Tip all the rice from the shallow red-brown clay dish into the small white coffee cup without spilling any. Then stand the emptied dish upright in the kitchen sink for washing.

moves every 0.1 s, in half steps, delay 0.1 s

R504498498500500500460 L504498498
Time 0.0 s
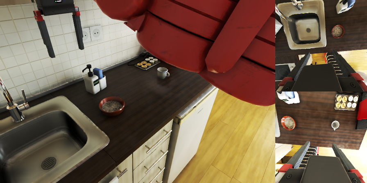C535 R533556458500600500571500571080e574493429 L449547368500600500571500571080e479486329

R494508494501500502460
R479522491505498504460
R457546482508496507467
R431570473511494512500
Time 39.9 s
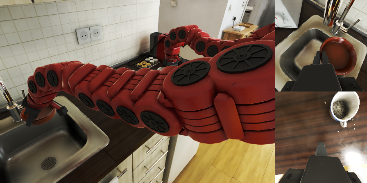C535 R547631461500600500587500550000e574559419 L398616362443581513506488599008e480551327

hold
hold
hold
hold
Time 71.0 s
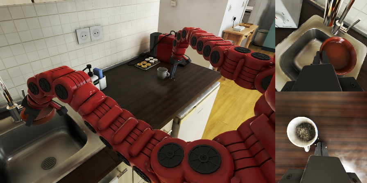C535 R558639492491599511575500566002e576560437 L398616362443581513506488599008e479575330

hold
hold
hold
hold
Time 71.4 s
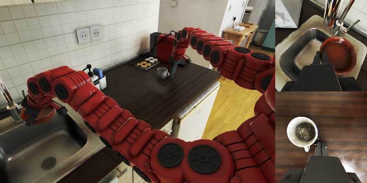C535 R558639492491599511575500566002e576560437 L398616362443581513506488599008e479575330

hold
hold
hold
hold
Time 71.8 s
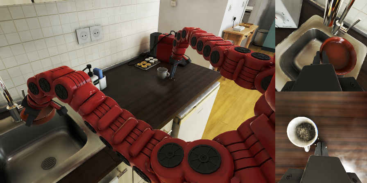C535 R558639492491599511575500566002e576560437 L398616362443581513506488599008e479575330

hold
hold
hold
hold
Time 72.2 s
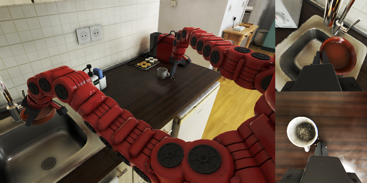C535 R558639492491599511575500566002e576560437 L398616362443581513506488599008e479575330

hold
hold
hold
hold
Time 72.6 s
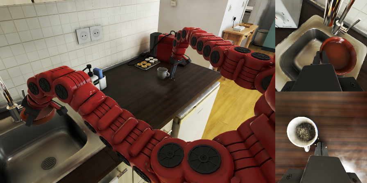C535 R558639492491599511575500566002e576560437 L398616362443581513506488599008e479575330

hold
hold
hold
hold
hold
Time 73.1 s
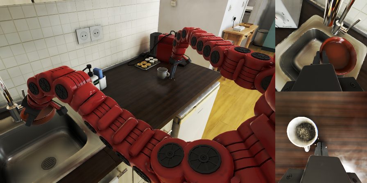C535 R558639492491599511575500566002e576560437 L398616362443581513506488599008e479575330

hold
hold
R504498498
R504494498
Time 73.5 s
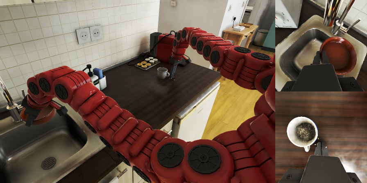C535 R558639492491599511575500566002e576560437 L398616362443581513506488599008e479575330

R504490498
R509488495495494496500
R513488491491488491500
R517492489487484489500
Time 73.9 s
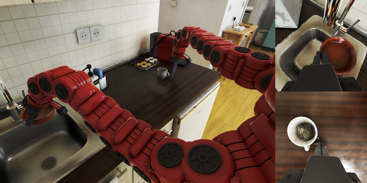C535 R559638492492599509575500567002e576559438 L398616362443581513506488599008e479575330

R517496489487484489540
R515498490491488491540
R510498490494492494540
R507496492499496498537
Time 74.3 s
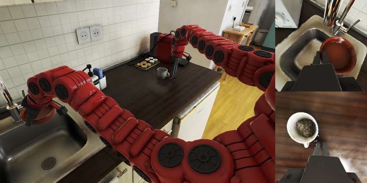C535 R560638491497600503569500572015e578559442 L398616362443581513506488599008e479575330

hold
hold
R503498496
R503504496
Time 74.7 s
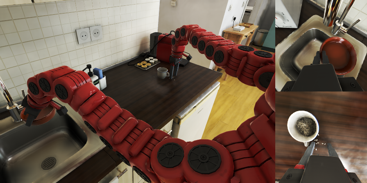C535 R561638491498600502568500573045e578560442 L398616362443581513506488599008e479575330

R503508496
R504508495
R504506495
hold
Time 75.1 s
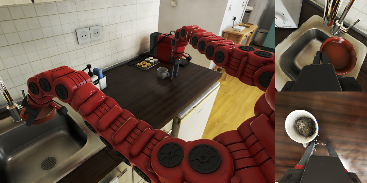C535 R561639491498600502568500573045e578560442 L398616362443581513506488599008e479575330

hold
R502500495500500500468
hold
hold
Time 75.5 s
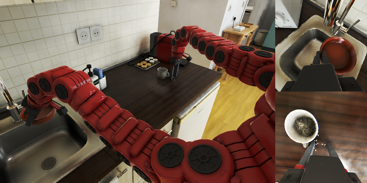C535 R561639491498600502568500573044e578561443 L398616362443581513506488599008e479575330

hold
hold
R504500498500500500500
R504500498500500500494
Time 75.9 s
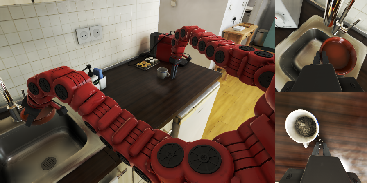C535 R561639490498600502568500573012e578560443 L398616362443581513506488599008e479575330

hold
hold
hold
R503494496
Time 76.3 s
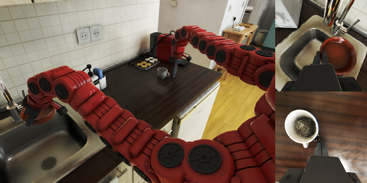C535 R561639491498600502568500573002e579560443 L398616362443581513506488599008e479575330

R503488496
R501472497503500501500
R496456497505500504500
R489436497509500509500
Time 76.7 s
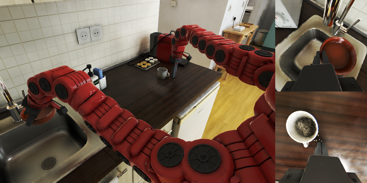C535 R561637491498600502568500573003e579559443 L398616362443581513506488599008e479575330

R482416496511500512500
R469414496512500514500
R452426499512500514500
R434450503511500512500
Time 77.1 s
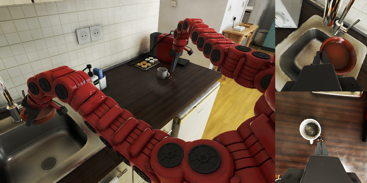C535 R557626491491599508568500573003e576554438 L398616362443581513506488599008e479575330

R420474506509500509500
R428496504506500508500 L502496499
R449512502505500504500
R472518499
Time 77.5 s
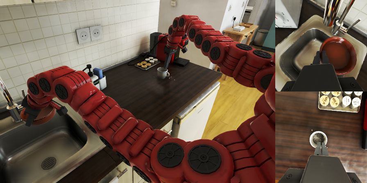C535 R545622492486598513568500573003e572550436 L398616362443581513506488599008e479575330

R492516498
R498508496501500502516
L504496498
R501498497
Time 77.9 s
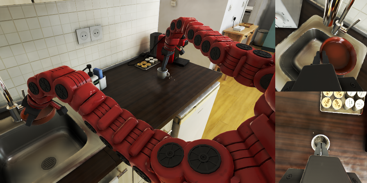C535 R543624492485598514568500573008e570551436 L398616362443581513506488599008e479575330

hold
hold
hold
R504498498
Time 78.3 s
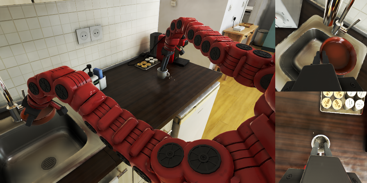C535 R543624492485598514568500573019e570552436 L398616362443581513506488599008e479575330

R504496498500502500487
R504492498500510500500e498514501 Le496498497
R504486498500520500500
R506482499500532500500
